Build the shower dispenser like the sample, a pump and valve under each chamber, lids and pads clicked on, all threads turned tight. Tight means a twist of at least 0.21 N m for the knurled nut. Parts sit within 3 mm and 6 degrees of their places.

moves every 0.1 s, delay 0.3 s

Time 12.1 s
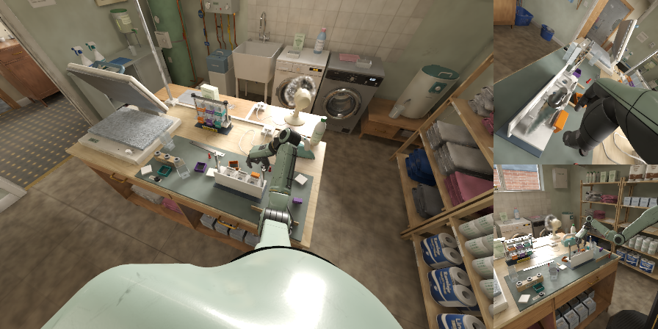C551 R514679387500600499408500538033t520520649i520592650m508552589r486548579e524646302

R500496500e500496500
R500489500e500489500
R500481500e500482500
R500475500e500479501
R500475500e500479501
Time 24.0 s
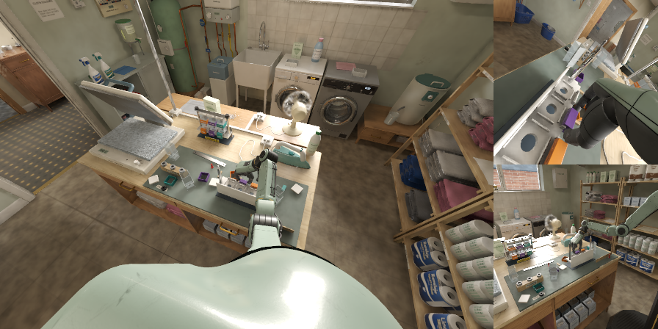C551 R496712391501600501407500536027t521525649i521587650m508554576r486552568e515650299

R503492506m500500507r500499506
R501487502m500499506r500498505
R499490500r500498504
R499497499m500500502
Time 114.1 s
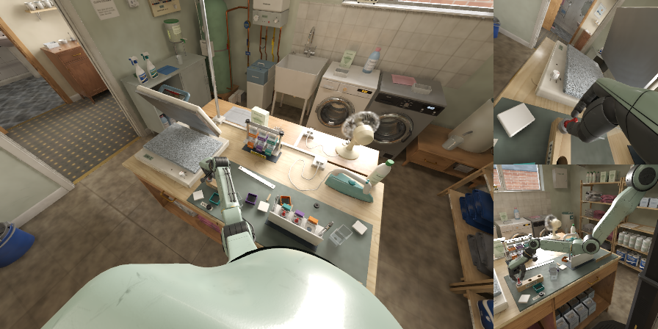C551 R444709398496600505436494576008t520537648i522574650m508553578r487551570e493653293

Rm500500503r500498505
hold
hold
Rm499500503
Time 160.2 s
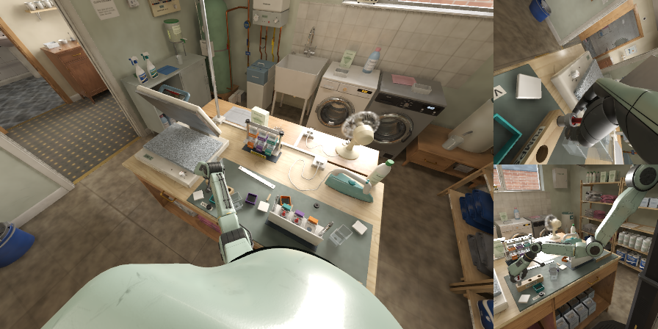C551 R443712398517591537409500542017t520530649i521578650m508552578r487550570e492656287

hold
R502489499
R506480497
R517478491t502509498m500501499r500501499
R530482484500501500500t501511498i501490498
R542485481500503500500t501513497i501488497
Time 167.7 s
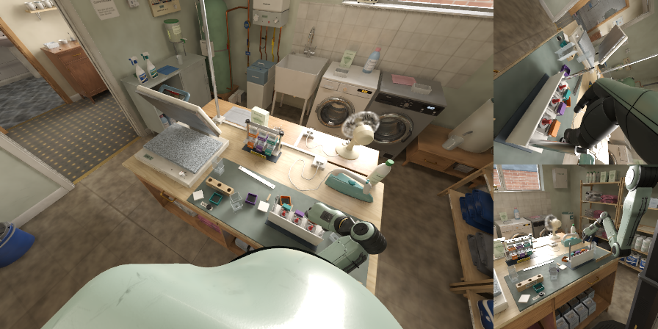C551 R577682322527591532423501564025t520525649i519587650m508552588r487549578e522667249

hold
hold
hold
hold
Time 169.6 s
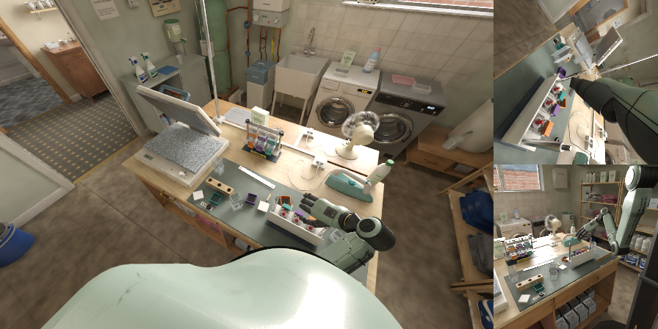C551 R577677322527591532423501564000t562597605i522604653m505589643r480606643e525667250

Rt493497495i501495499m501499496r501499492
R501501502501500500500t498498498r500501495
R506503507502500498500t498498498m500500499
R511505513504500497500
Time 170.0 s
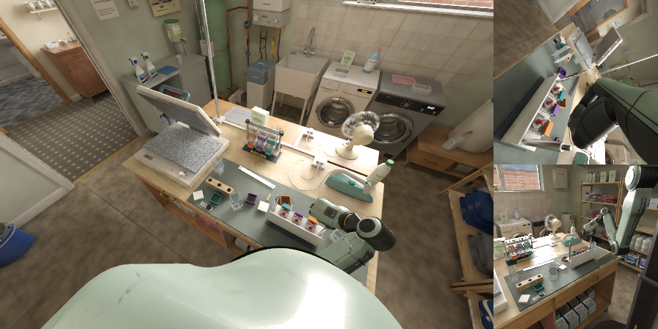C551 R577677322527591532423501564000t530554601i523563651m508553591r486547584e525667250

R516507520505500496500t498500497i500498499
R520510524
R520516524494500504500
R515520520485499512500
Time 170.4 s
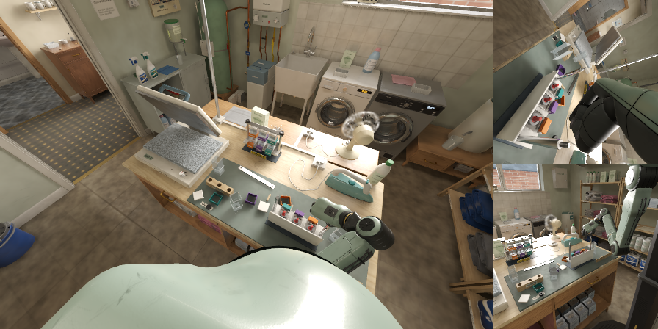C551 R581679326529589536423500564000t528553598i523559649m508552590r486549580e526666252

R506517508480499517500
R497514497479500517500
R493519492483500514500
R493525493488500510500
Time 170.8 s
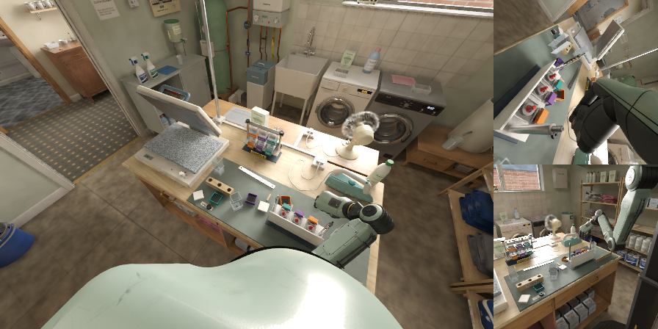C551 R587686335519595523422500563000t527553596i523557649m508552590r486549580e539661262

R496528496494500505500
R499527499
R500522500500500500500
R500515500
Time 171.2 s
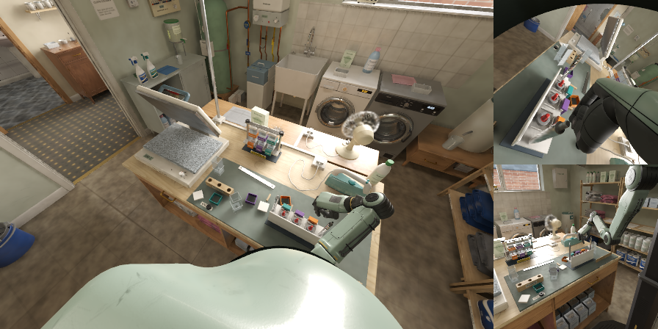C551 R585695331501600501422500563000t527553596i523557649m508552590r486549580e544658266

R500507500
hold
hold
hold
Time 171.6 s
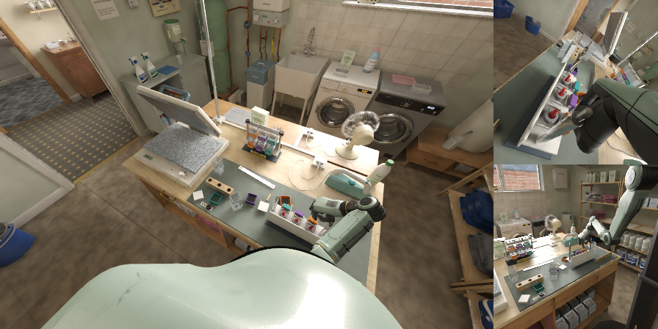C551 R584705331500600500422500563000t527553596i523557649m508552590r486549580e543659266

hold
R500504500
R500508499
R500511499
R500513500
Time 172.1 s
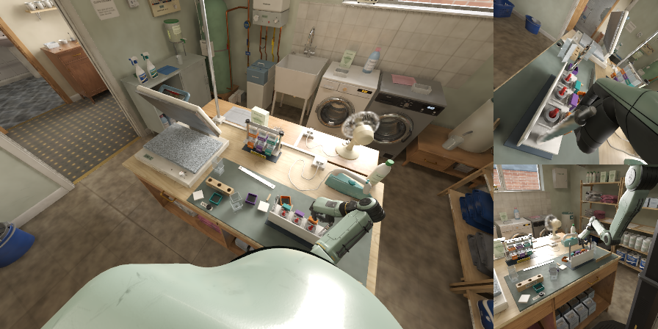C551 R584705331500600500422500563000t527553596i523557649m508552590r486549580e543659266

R500515500i499504502
R501519499i499505502
R502523498i499504502
R503525498
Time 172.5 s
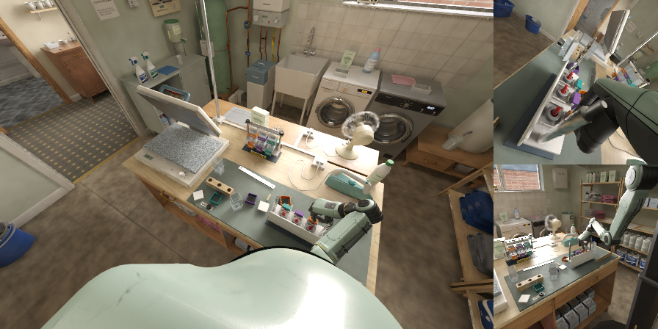C551 R585708332500600500422500563000t527553596i524555648m508552590r486549580e543659266

R503526497
R503525497
R504503503500500501500
Ri499507502
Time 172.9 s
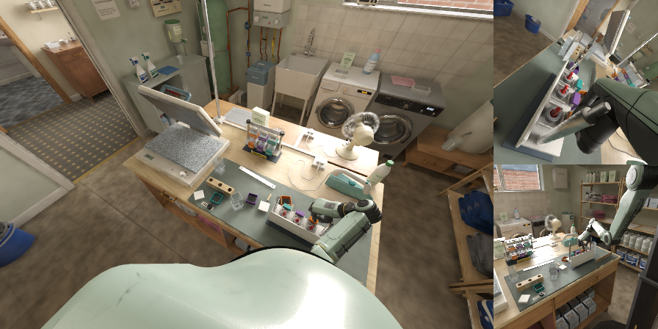C551 R586709333500600501422499563000t527552597i524552647m508552590r486549580e545659267

Ri499507502
Ri499506502
R499504500
R499504501
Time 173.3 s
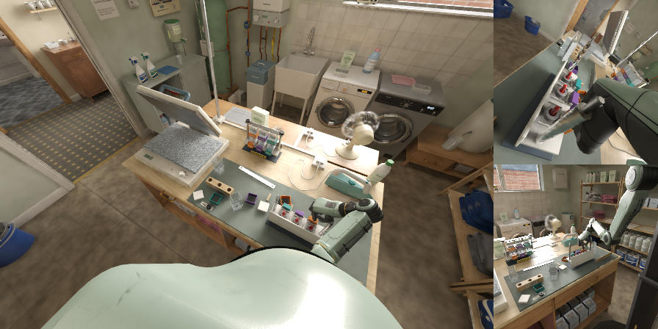C551 R584708332498600500422498563000t527552597i524556648m508552590r486549580e543658266

R500503501
R500502500i499506502
R500501500
R500500500i499506502
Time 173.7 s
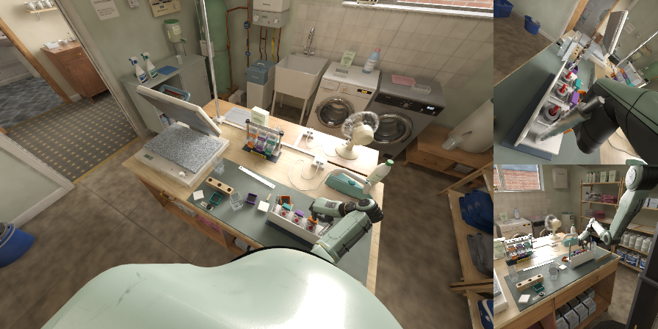C551 R585708333499600501422499563000t527553596i523556648m508552590r486549580e544658267

hold
Ri499504501
hold
hold
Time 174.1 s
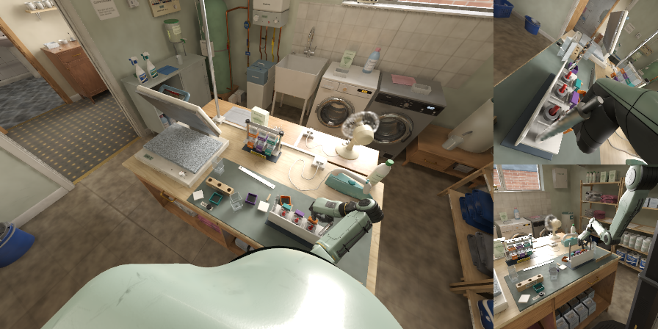C551 R585707332499600501422499563000t527553596i523560650m508552590r486549580e543658266

Ri499502501
R499498500
R495490502i499501500
R488485506499500499500i500498499
R478488511i501497499
R472493514i501496499
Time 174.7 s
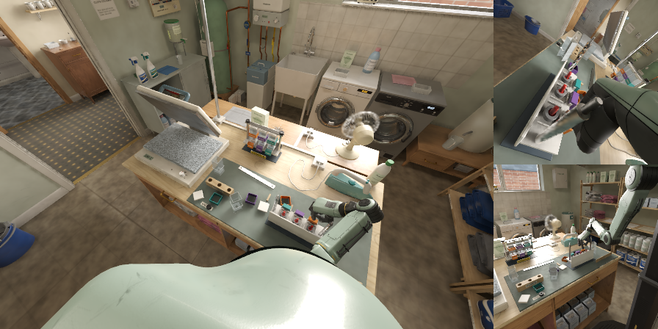C551 R584707332499600501422499563000t527553596i522561650m508552590r486549580e543659266

R472497514i501496499
R478502512500500500500i500499500
R487507507
R494508503500500500500
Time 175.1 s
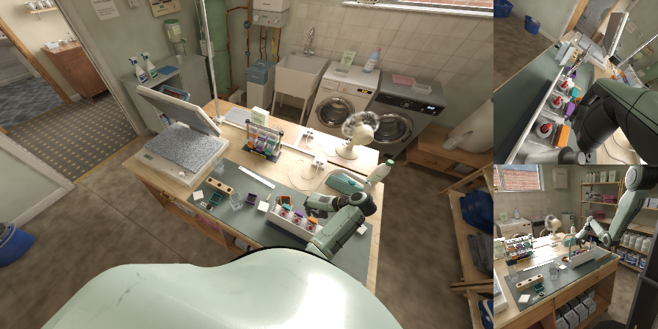C551 R575702337500600500422500563000t527553596i523558649m508552590r486549580e537661267

R498505501
hold
R499500500
hold
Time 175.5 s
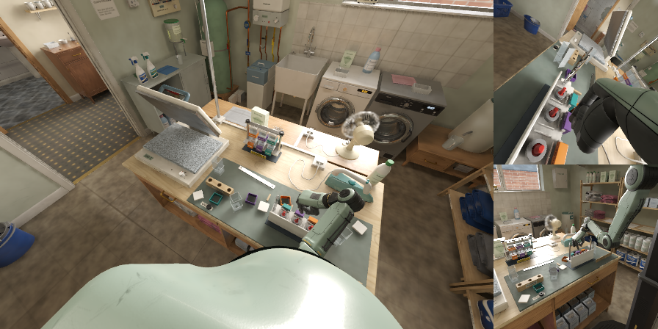C551 R569705340501600499422501563000t527553596i523558649m508552590r486549580e535661266

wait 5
R499500501
hold
hold
hold
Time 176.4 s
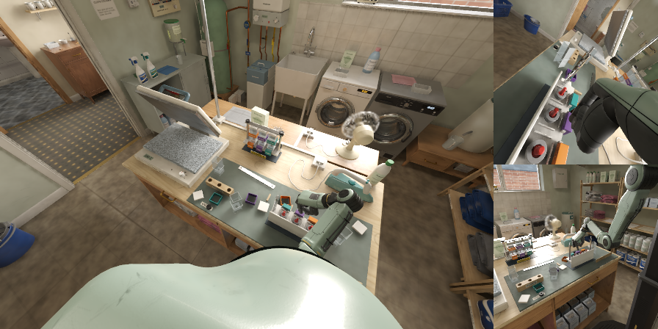C551 R569705340501600499422501563000t527553596i523558649m508552590r486549580e535661266

R500504499
R500509498501500501500
R500512499
R501513500
R501514499
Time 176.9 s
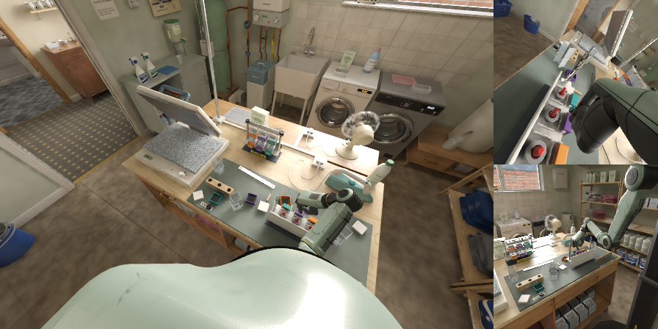C551 R569706340500600500422501563000t527553596i523558649m508552590r486549580e535662266

R501518499
R502521499i499502501
R502523499
R503524498
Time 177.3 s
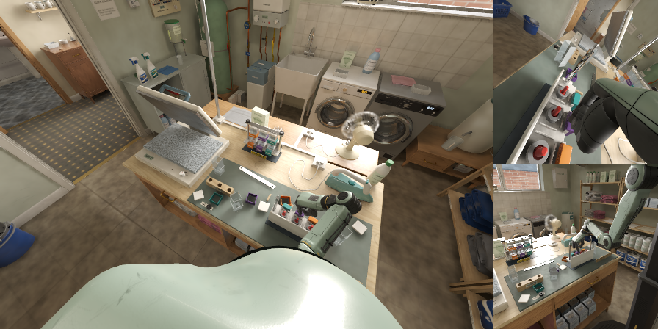C551 R569708341500600501422499563000t527553596i524556649m508552590r486549580e536662267

R503523498
R503517498
R503510499i499505502
R502500499
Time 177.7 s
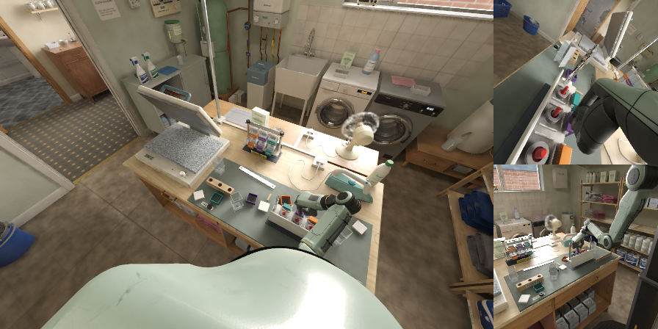C551 R570708342499600502422498563000t527552597i524554648m508552590r486549580e536661268

R501492500i499505502
R495490504
R486492508i500499500
R478497511i500498499
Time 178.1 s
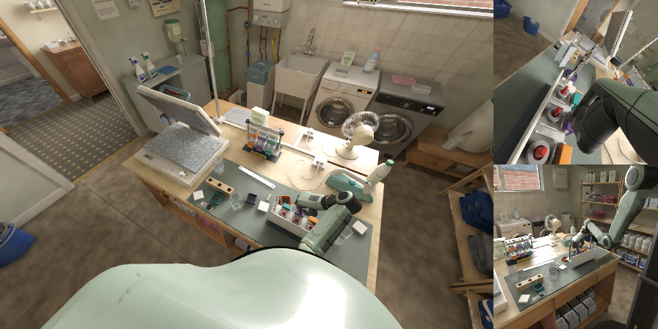C551 R569707340499600500422499563000t527553596i523559649m508552590r486549580e535661266

R476499513
R478500513
R481501512i500499500
R486501509i500498500
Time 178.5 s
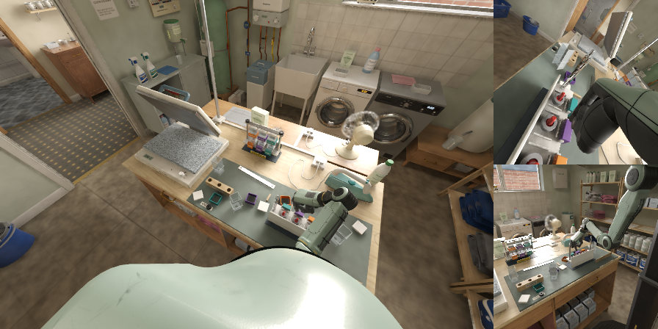C551 R562705344500600500422500563000t527553596i523558649m508552590r486549580e531662267

R490500505i500499500
R495500502
Ri500501500
hold
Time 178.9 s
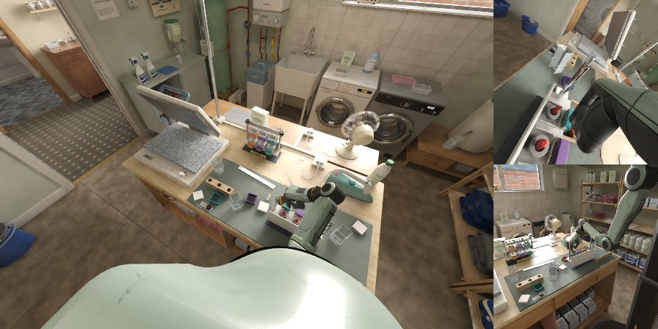C551 R555705348500600500422500563000t527553596i523557649m508552590r486549580e529663267

hold
R500504500i500502501
R500508500
R499511500i500501500
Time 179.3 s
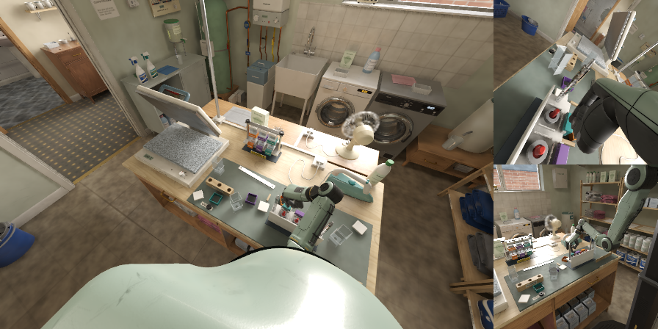C551 R554705348500600500422500563000t527553596i523557649m508552590r486549580e529663267

R500512500
R500514500
R501518499i499502501
R501520499
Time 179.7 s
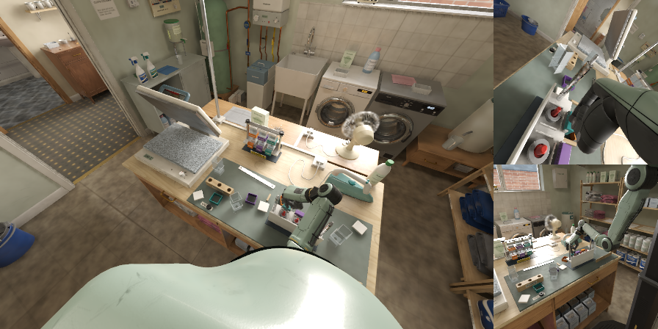C551 R554708349500600501422499563000t527552597i524556648m508552590r486549580e529663267

R502523499i499503501
R502524499
R503523498
R503517498i498507502
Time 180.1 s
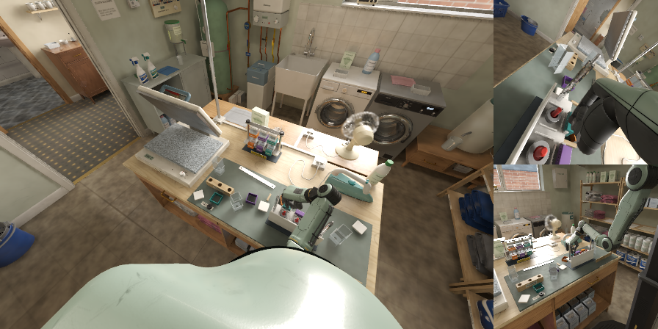C551 R554708350499600502422498563000t527552597i524554648m508552590r486549580e530663268

R503510498i498508503
R502500499i499505502
R502491499i499506502
R501481500i499505501
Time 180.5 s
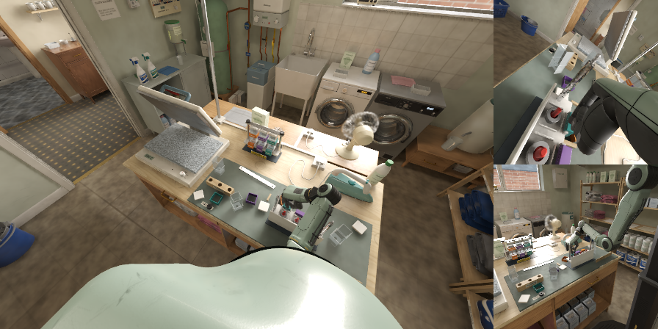C551 R554708350499600501422499563000t527551597i524554648m508552590r486549580e530663268

R499476500i500499500
R498485500
R499496500
hold
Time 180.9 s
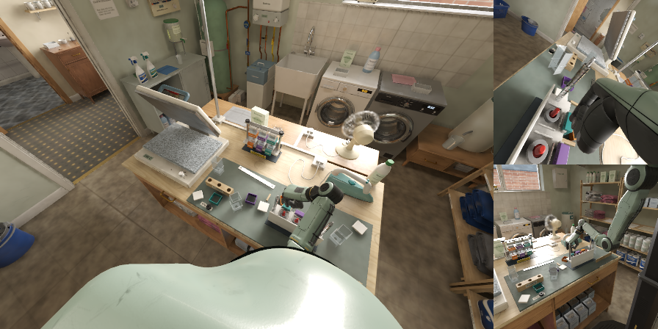C551 R554704348500600500422499563000t527553596i523560650m508552590r486549580e529663267

hold
hold
R497490500500504500500
R493479501501509499500
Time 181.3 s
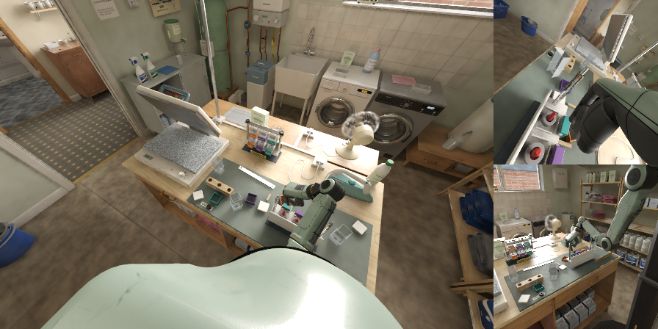C551 R553700349500600500422500563000t527553596i523558649m508552590r486549580e529662267

R487471503502514498500
R481466505502518497500
R476460507503523496500
R473459508503526496500
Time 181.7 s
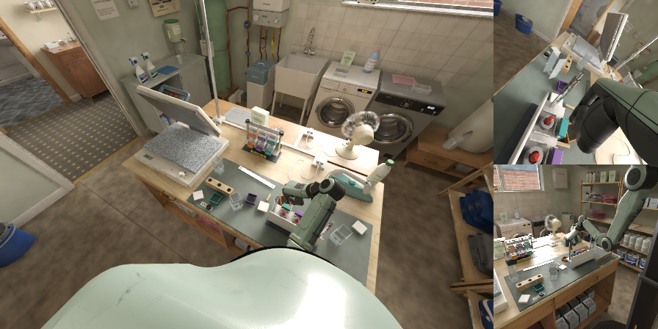C551 R552696349500600501426500568000t527553596i523558649m508552590r486549580e528663266

R470477508503528495500
R470501508502529495500
R472523508502528495500
R474540508501526495500
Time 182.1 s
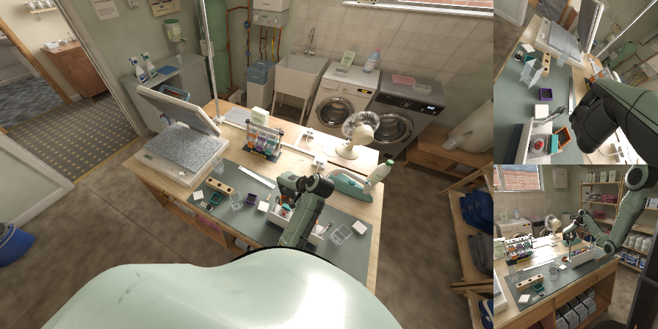C551 R541677352508600504458500591000t527553596i523558649m508552590r486549580e518666260

R478552507501522495500
R482557506501518496500
R487557503500513497500
R492553502500508498500
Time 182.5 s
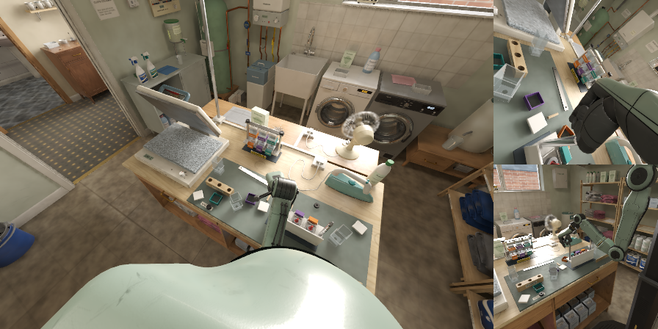C551 R530689356516599500498501600000t527553596i523558649m508552590r486549580e509668248

R496546501500504499500
R498538499
R500528499
R500519499
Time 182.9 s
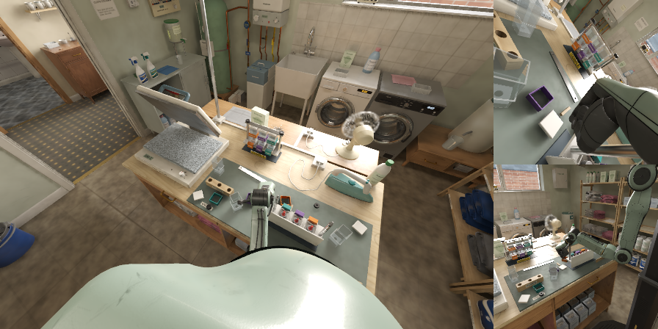C551 R525712357520598496516500599000t527553596i523558649m508552590r486549580e508668244

R500510500
hold
R500501500
hold
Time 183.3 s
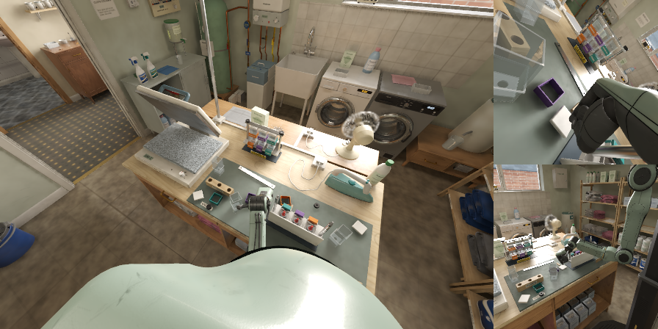C551 R524722357520598496516501599000t527553596i523558649m508552590r486549580e508668243

hold
hold
R500504500
R500508500501500499500
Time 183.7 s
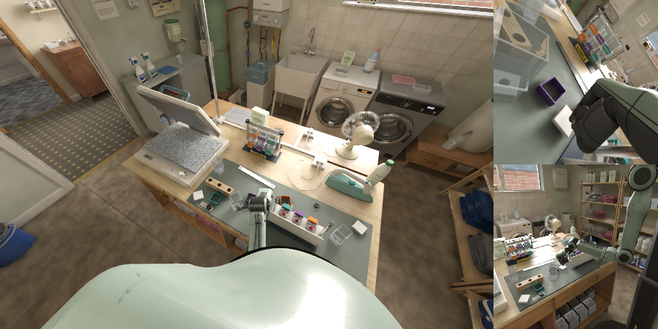C551 R524723357520598496516500599000t527553596i523558649m508552590r486549580e508668243

R500509500
R499507500500500500500
R497504498i500499500
R495505495
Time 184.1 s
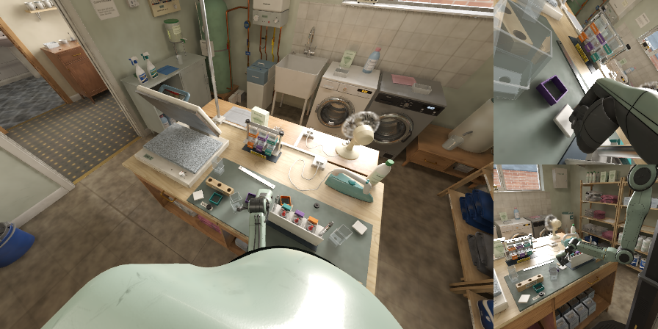C551 R524725357521598497516499599000t527553596i523558649m508552590r486549580e508668242

R491505492
R488505489i500499500
R486505487
R486505487
